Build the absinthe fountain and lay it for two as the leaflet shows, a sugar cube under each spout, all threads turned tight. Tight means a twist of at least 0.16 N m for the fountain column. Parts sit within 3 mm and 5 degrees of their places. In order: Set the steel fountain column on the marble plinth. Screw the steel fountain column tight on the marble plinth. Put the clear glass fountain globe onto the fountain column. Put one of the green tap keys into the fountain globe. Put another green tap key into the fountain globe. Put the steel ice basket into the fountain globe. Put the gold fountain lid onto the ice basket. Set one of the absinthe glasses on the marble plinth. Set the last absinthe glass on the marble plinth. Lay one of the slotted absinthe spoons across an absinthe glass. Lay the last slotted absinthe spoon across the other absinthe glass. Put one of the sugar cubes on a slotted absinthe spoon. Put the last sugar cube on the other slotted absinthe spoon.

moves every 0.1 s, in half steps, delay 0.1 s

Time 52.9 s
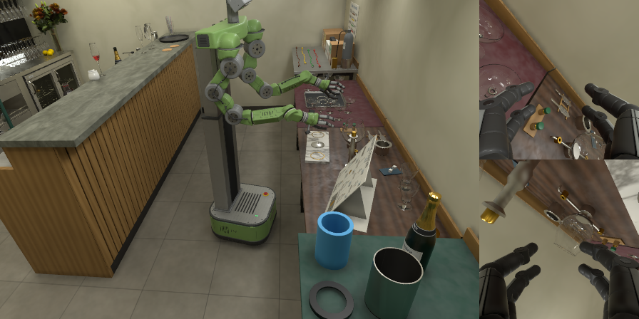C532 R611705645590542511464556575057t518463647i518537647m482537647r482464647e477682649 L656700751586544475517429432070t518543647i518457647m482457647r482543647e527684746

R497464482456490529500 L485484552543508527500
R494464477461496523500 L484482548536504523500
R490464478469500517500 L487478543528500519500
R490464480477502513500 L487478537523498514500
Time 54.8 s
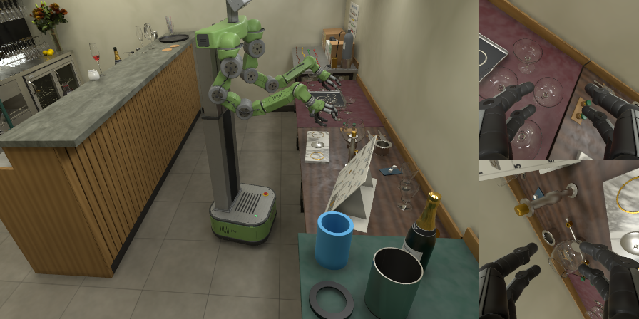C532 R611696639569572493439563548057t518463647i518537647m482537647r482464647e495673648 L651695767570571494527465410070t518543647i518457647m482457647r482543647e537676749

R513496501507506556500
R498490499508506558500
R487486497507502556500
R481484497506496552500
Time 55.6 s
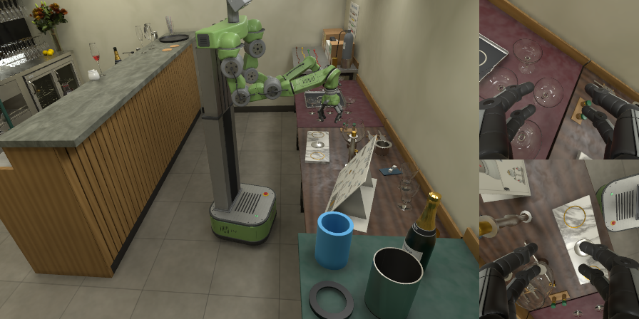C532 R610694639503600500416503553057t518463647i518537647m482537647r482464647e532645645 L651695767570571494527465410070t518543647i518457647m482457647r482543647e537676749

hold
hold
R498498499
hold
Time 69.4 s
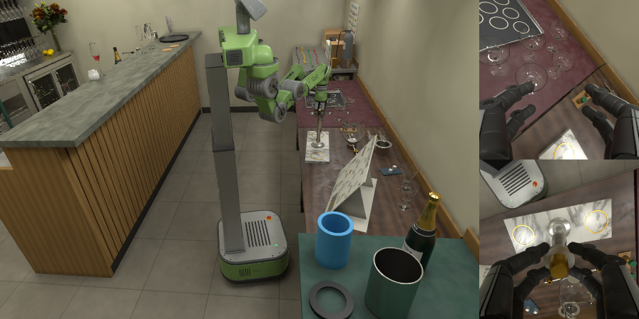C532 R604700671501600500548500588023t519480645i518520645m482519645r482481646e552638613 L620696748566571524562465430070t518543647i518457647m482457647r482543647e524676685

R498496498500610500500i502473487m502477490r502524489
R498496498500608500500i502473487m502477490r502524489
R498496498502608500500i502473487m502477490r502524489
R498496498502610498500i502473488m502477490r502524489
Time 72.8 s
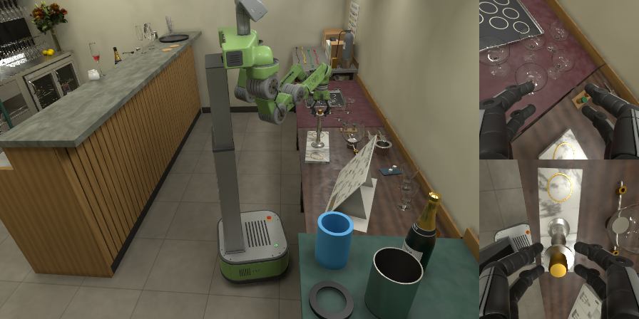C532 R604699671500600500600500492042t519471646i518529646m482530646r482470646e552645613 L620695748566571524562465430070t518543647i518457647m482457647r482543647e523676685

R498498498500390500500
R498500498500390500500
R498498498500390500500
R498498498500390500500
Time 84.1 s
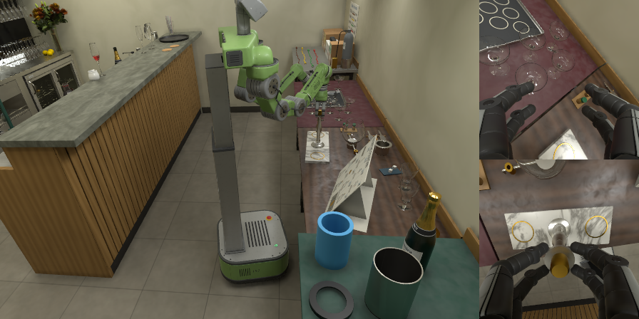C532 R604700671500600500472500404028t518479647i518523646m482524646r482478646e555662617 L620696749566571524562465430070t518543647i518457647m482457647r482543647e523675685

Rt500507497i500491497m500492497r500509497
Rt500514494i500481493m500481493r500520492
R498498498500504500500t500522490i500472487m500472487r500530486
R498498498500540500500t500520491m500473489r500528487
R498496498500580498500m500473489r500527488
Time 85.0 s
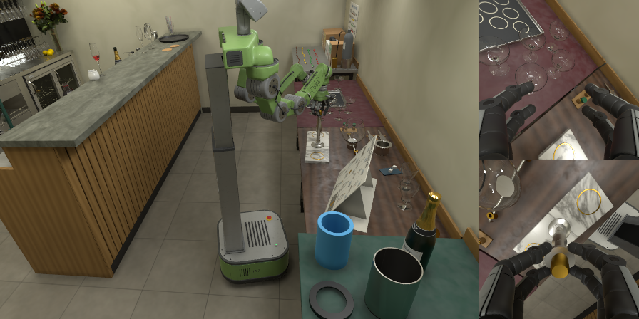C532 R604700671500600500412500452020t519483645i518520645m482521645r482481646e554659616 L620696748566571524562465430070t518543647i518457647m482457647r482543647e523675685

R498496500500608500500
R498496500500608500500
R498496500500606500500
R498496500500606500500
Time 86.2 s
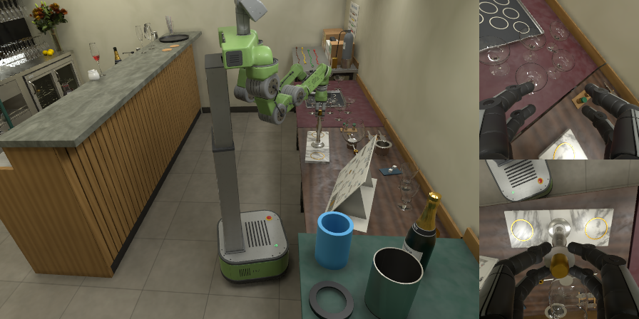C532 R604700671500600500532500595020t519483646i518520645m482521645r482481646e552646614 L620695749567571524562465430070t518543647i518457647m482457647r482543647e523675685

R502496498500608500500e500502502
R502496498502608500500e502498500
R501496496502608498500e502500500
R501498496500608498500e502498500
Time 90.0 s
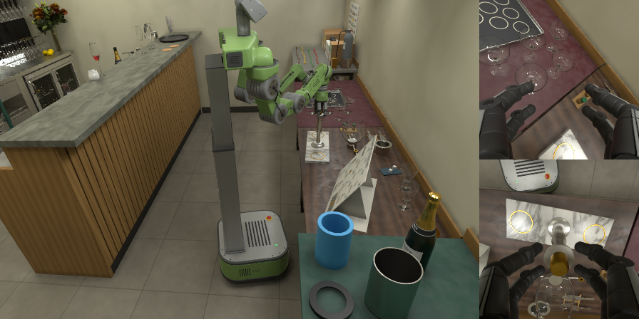C532 R604700671500600500493500600043t519470646i518530646m482530646r482471646e554656615 L620696748566571524562465430070t518543647i518457647m482457647r482543647e523675685

R498498498500392500500
R498498498498390500500
R498498498498390498500
R496498499500390500500e502504502
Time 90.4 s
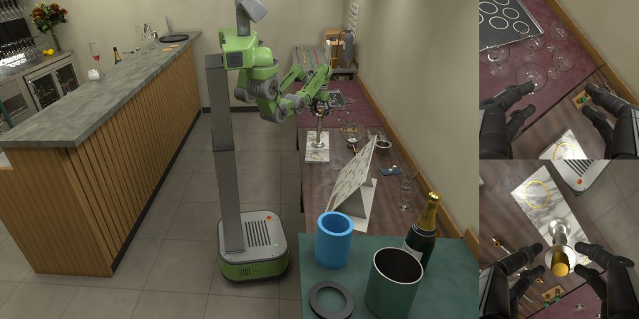C532 R604700671500600500423500564043t519470646i518530646m482530646r482471646e554659616 L620696748566571524562465430070t518543647i518457647m482457647r482543647e523675685

R496500497500412500500e502496502 Le504506503
R498500498500454500500
hold
R498496498
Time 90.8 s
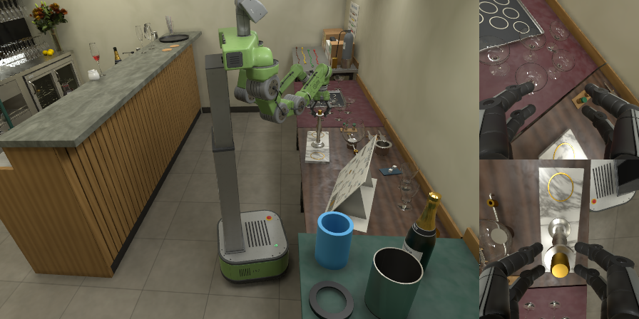C532 R604700671500600500402500517043t519470646i518530646m482530646r482471646e554659616 L620696749567571524562465430070t518543647i518457647m482457647r482543647e523676685

Rt500504500i500496500m500495500r500505500
hold
Rt500504500i500496500r500505500
Rt500504500i500496500m500495500r500505500
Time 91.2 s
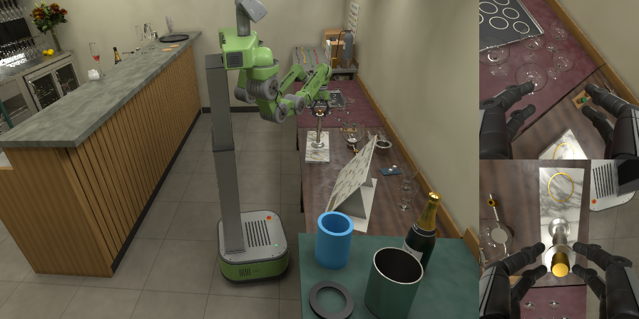C532 R604700671500600500402500518036t519474646i518526646m482526646r482475646e554659616 L620696749566571524562465430070t518543647i518457647m482457647r482543647e524676685

Rt500504500i500496500r500505500
Rt500504500i500496500m500496500r500505500
Rt500504500i500501500m500495500r500505500
Rt500504500m500501500r500501500
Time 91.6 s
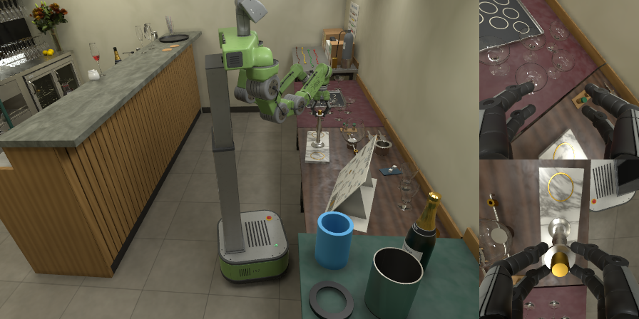C532 R604700671500600500402500518029t519479646i518524646m482522647r482479647e554659616 L620696749566571524562465430070t518543647i518457647m482457647r482543647e524676685

Rt500502500i500495499m500495499r500505499
Rt500509497i500483495m500483494r500516494
Rt499517493i500472490m500472488r500526488
Rt499519491i500471488m500470486r500528486
R498498498500518500500m500472487
R498498498500554500500r500527487
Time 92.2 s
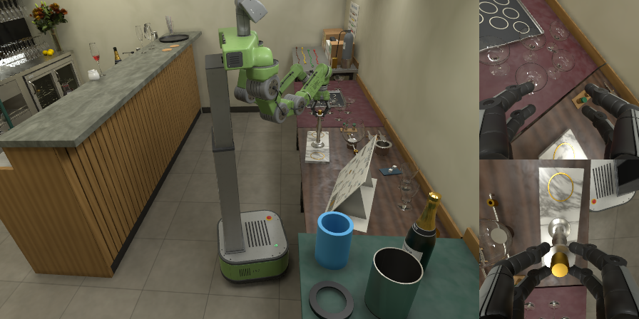C532 R604700671500600500402500518024t519481646i518521646m482520646r482482646e554659616 L620696749566571524562465430070t518543647i518457647m482457647r482543647e524676685

R498498498502584498500
R498498498502594498500m500473488
R498498498500594500500
R498498498500594500500
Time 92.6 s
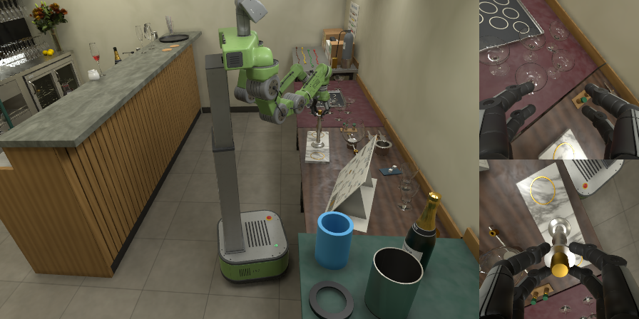C532 R604700671500600500424500565024t519481646i518521646m482520646r482482646e554657615 L620695748566571524562465430070t518543647i518457647m482457647r482543647e524676685

R498498498500596500500
R498498498500596500500e498488498
R498498498500594500500
R498498498500594498500
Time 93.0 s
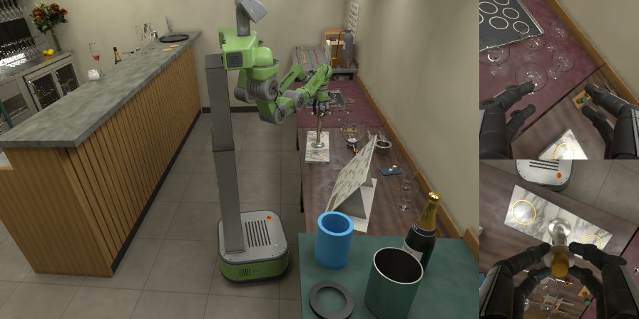C532 R604700671500600500485500599024t519481646i518521646m482520646r482482646e553653615 L620695748566571524562465430070t518543647i518457647m482457647r482543647e524676685

R498498498500596498500
R498498498500596500500
R498498498502594500500e498484500
R498498500500594500500
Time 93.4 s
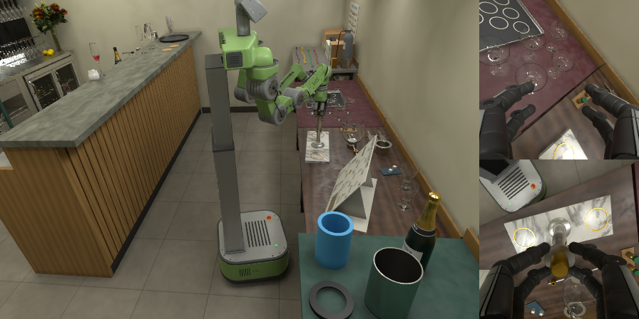C532 R604700671500600500552500585024t519481646i518521646m482520646r482482646e553649614 L620695748567571524562465430070t518543647i518457647m482457647r482543647e524676685

R500498500500578500500
R500496500500542498500
hold
hold
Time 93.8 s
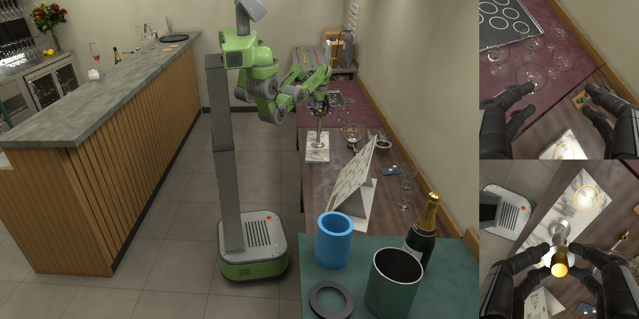C532 R604700671500600500588500547024t519481646i518521646m482519646r482482646e552646614 L620695748567571524562465430070t518543647i518457647m482457647r482543647e523676685

R500496498500512500500
R500496498500526500500
R500498500500532500500e502498502
R498496500502532500500
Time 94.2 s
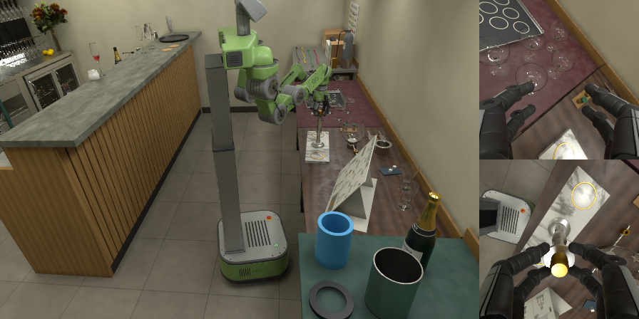C532 R604700671500600500592500538024t519481646i518521646m482519646r482482646e552646614 L620695749566571524562465430070t518543647i518457647m482457647r482543647e523676685

R498496500502532500500
R500498500500532498500e502502502 Le502498500
R498496500500532498500e501508504 Le502496500
R498496500500532500500
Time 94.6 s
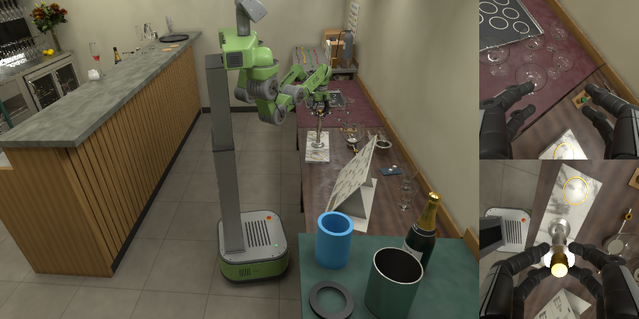C532 R604700671500600500599500516024t519480646i518520646m482519646r482482646e552646613 L620695748566571524562465430070t518543647i518457647m482457647r482543647e524676685

R500498500500526500500
R500496500500518500500
R498498498500492500500t500520492i500476489r500526488
hold
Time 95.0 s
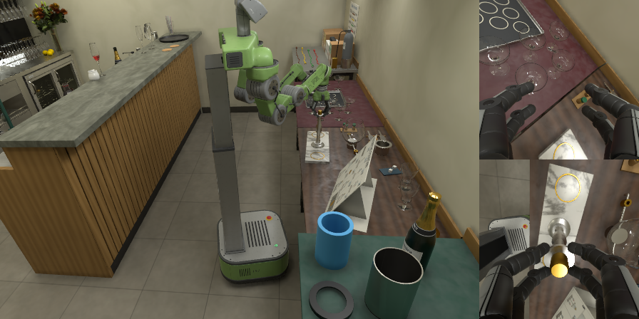C532 R604700671500600500600500499023t518480646i518520646m482519646r482482646e552646614 L620695748566571524562465430070t518543647i518457647m482457647r482543647e523676685

hold
hold
hold
R498498498500506500500
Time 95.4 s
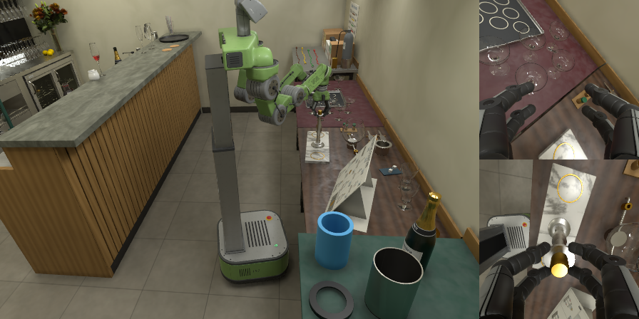C532 R604700671500600500600500505023t519481646i518520646m482519646r482482646e552646614 L620696748566571524562465430070t518543647i518457647m482457647r482543647e523676685

R498498498500510500500
R498498498500512500500
R498498498500510500500
hold
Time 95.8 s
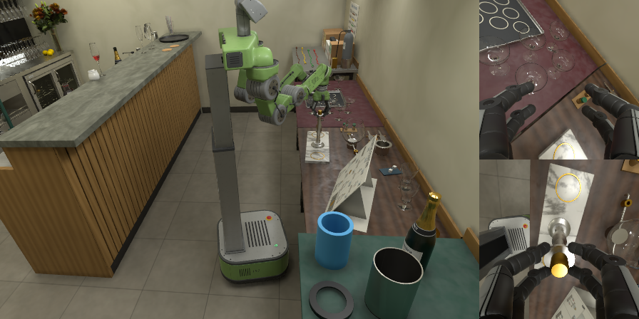C532 R604700671500600500600500500022t519481646i518520645m482519646r482482646e552646614 L620696749566571524562465430070t518543647i518457647m482457647r482543647e523676685

hold
Rt499517493i500479491m500478491r500522491
Rt499505499i500490498m500488497r500511497
Rt499474504i500525505m500524505r500475505
Rt499438495i500558498m500554499r500442498
Rt500427484i500572488m500577484r500422484
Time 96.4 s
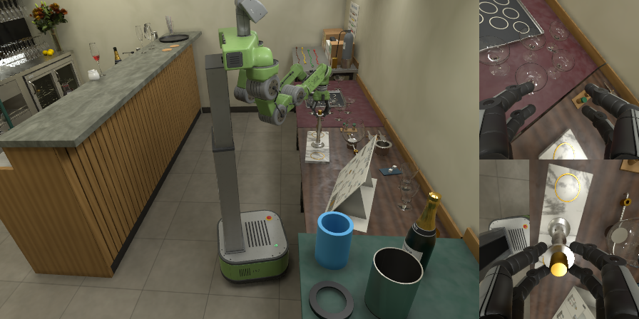C532 R604700671500600500600500499046t518467649i518530649m482528649r482472649e552646614 L620695748566571524562465430070t518543647i518457647m482457647r482543647e523676685

Rt500451482i500554483m500555484r500446484
Rt500475485i500533482m500533483r500467483
Rt500490492i500516488m500515489r500485489
Rt500491493m500509493r500491493
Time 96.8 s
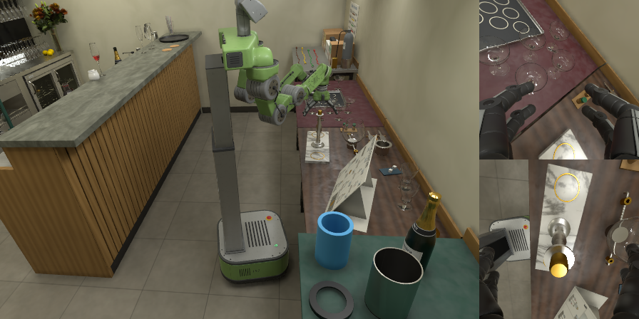C532 R604700671500600500600500497126t518407634i518597633m482596634r482403633e552646614 L620696749566571524562465430070t518543647i518457647m482457647r482543647e523676685

Ri500503497
Rt500499498
R498494498
R501472496502498498500e502502500 Le502498502
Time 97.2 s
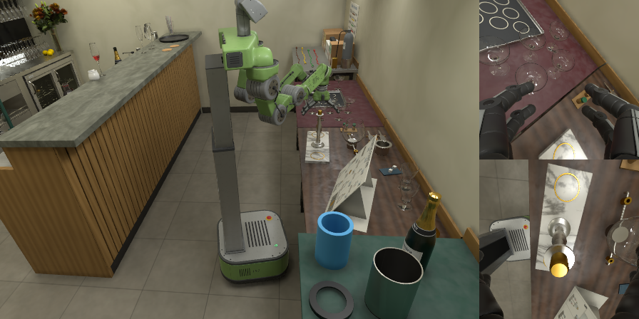C532 R604700671500600500600500497126t518399628i518602629m482602629r482398629e552646614 L620696748566571524562465430070t518543647i518457647m482457647r482543647e523676685

R505448495505490497500t500502501i500497502m500497502r500503502e502494498
R516444486505474493500t500508507i500490506m500490506r500510506e505492493
R529452480507456491500t500512510i500487508m500487508r500513508e510500489 Le502498502
R536480477508446489500t500503502i500498501m500498501r500502501
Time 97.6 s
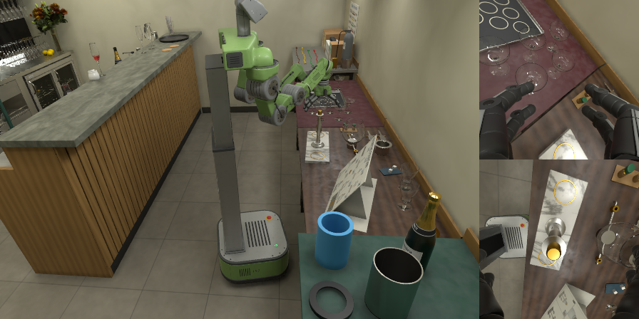C532 R607691669503600503599496511126t518404631i518596633m482596633r482404633e553645613 L620696749566571524562465430070t518543647i518457647m482457647r482543647e523675685

R540500476508442485500t500505503i500491505m500491505r500509505
R538516476507442483500t500502502i500496503m500499501r500504503
R538520476505442481500i500496503m500496503r500504503
R535522473506442477500t500503503i500498502m500498502r500501502
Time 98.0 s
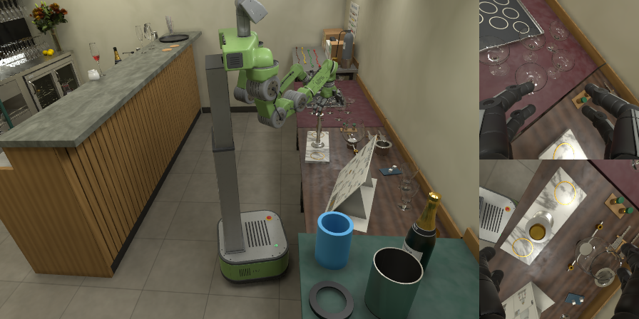C532 R616691665511599512585485551126t518410636i518588637m482590637r482412638e554651608 L620696748566571524562465430070t518543647i518457647m482457647r482543647e523675685

R533522473506442475500t500507504i500488506m500487507r500512506
R528520474504444474500t500502501i500499500m500498501r500501500
R528520474502444472500i500501499r500499499
R524520474503446468500
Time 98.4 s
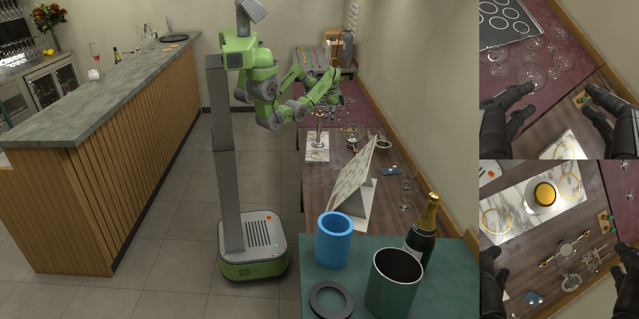C532 R623696660521595522552470580126t518414639i518583640m482584640r482417640e553662602 L620695748566571524562465430070t518543647i518457647m482457647r482543647e523675685

R522520473501448466500
R518518475497448465500
R516516476495448465500i500501500
R514514476494450463500
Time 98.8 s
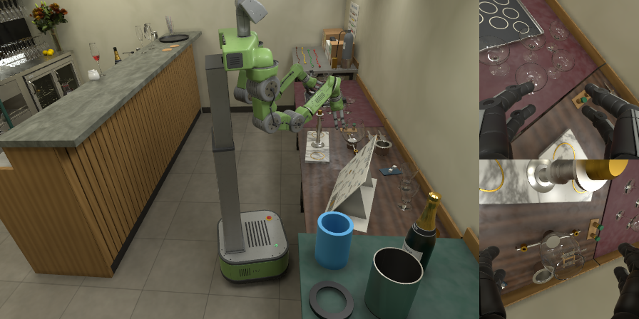C532 R629700655533588533509462592126t518413638i518586639m482587638r482413639e549672595 L620696748566571524562465430070t518543647i518457647m482457647r482543647e523675685

R514512476490454460500
R510510477486456459500
R507510479484456459500
R505508481482460461500
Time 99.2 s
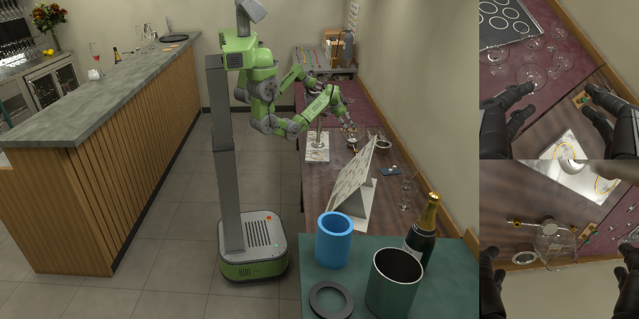C532 R632703651545580540467473591126t518413638i518587639m482587638r482413639e544680589 L620696748566571524562465430070t518543647i518457647m482457647r482543647e523675685

R505506483482464463500
R504504485485470469500
R502506486486478475500
R499502492492488485500
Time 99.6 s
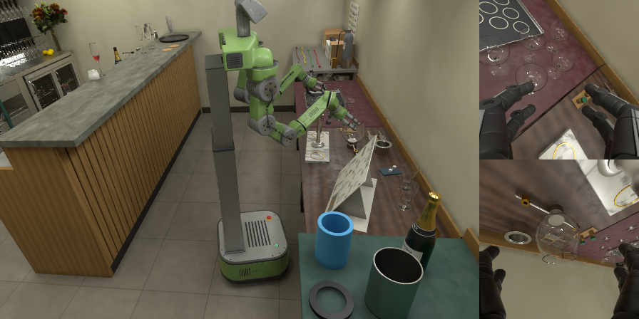C532 R634704648553573543441495581126t518413638i518587639m482587638r482413639e539685585 L620696748566571524562465430070t518543647i518457647m482457647r482543647e523675685

hold
hold
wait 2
R511514508
R525530518
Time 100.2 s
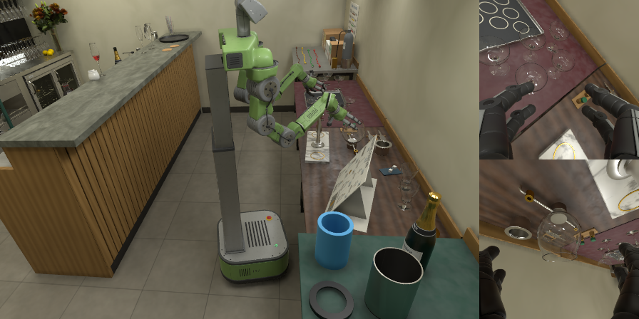C532 R634704648555572543439500579126t518413638i518587639m482587638r482413639e537687584 L620696749566571524562465430070t518543647i518457647m482457647r482543647e523675685

R534544526
R542552531500500500500
R545558534
R547560536
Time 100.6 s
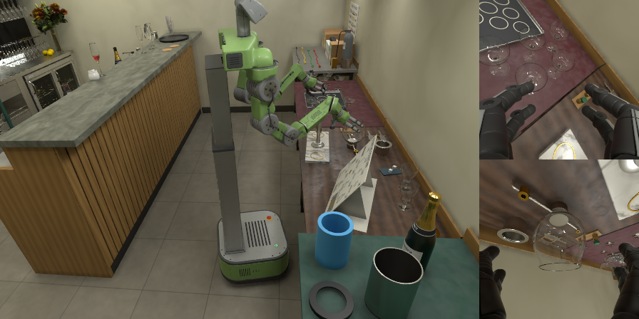C532 R641713653555572543438500579126t518413638i518587639m482587638r482413639e542686587 L620696748566571524562465430070t518543647i518457647m482457647r482543647e523675685

R543558533
R540552531
R532544525
R525534520
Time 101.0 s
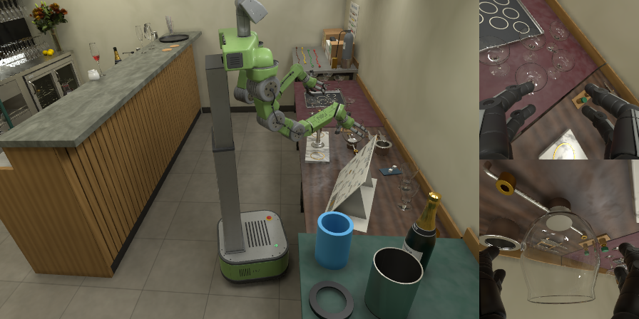C532 R651726661555572543438500579126t518413638i518587639m482587638r482413639e551683593 L620696749566571524562465430070t518543647i518457647m482457647r482543647e523675685

R513518510
R502504502
hold
hold
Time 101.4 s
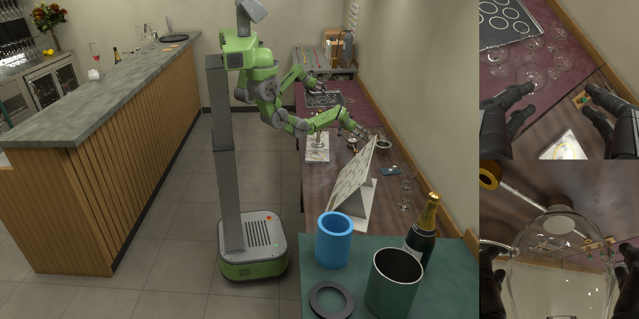C532 R655731664555572543438500579126t518413638i518587639m482587638r482413639e555681596 L620696749566571524562465430070t518543647i518457647m482457647r482543647e523675685

Rt500502502i500496503m500498502r500503502
Rt500504503i500494504m500496503r500505503
Rt500505503i500494504m500495503r500505503
Rt500505503i500494504m500494504r500504503
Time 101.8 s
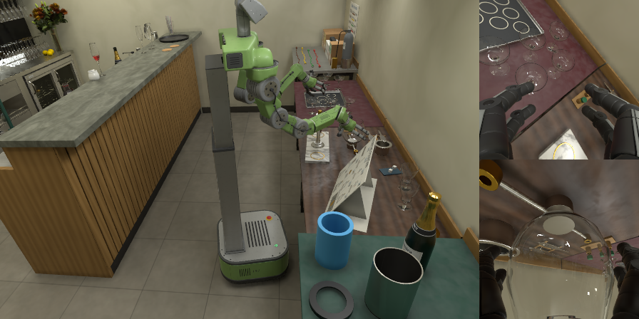C532 R655731664555572543438500579126t518415640i518584641m482585640r482416640e555681596 L620695748566571524562465430070t518543647i518457647m482457647r482543647e523675685

Ri500494503m500495503r500504502
Rt500503502i500494504m500496503r500504503
Rt500503502i500494503m500495503r500504503
Rt500503502i500494502m500495503r500503502
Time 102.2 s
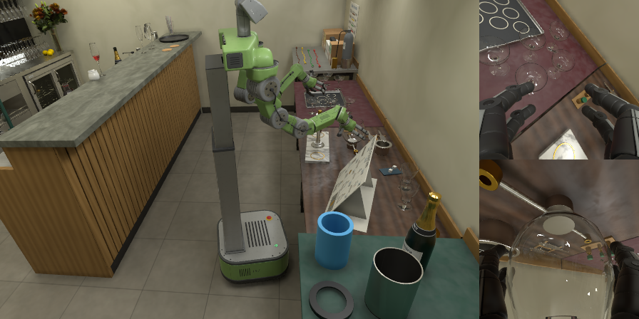C532 R655731664555572543438500579126t518420643i518577645m482579644r482420643e555681596 L620696748566571524562465430070t518543647i518457647m482457647r482543647e523675685

Rt500503502i500493500m500494502r500506502
Rt500504502i500495500m500499501r500507502
Rt500504502i500495500r500504501
Rt500505501i500500501m500501500r500505501
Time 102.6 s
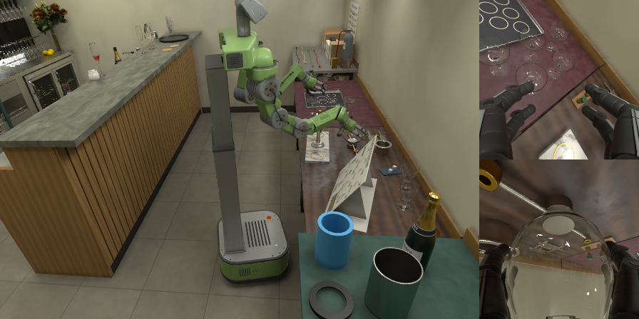C532 R655731664555572543438500579126t518424646i518570646m482575646r482426646e555681596 L620696749566571524562465430070t518543647i518457647m482457647r482543647e523675685

Rt500505500i500501500r500501500
Rt500504500
Rt500504500
Rt500504500
